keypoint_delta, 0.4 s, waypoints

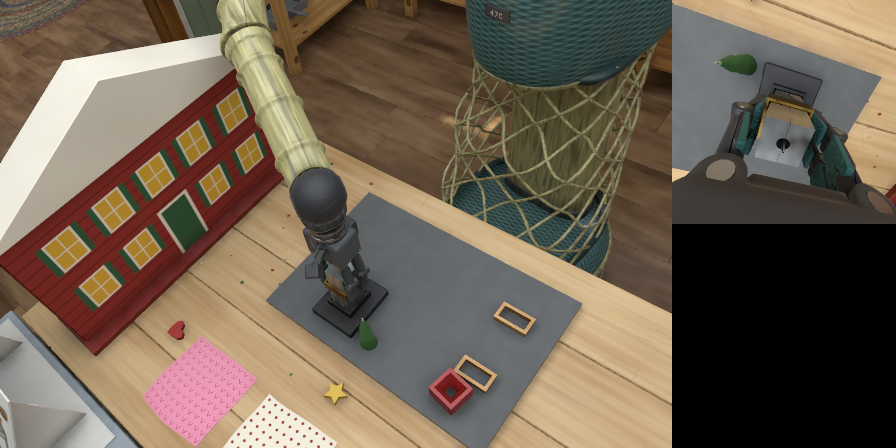R -138 889 576, 1 100 -1, -76 1 65, 53. Base. Camera 992, -13 78 61, 99 17 0

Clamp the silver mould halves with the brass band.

R500500500516500486483501514
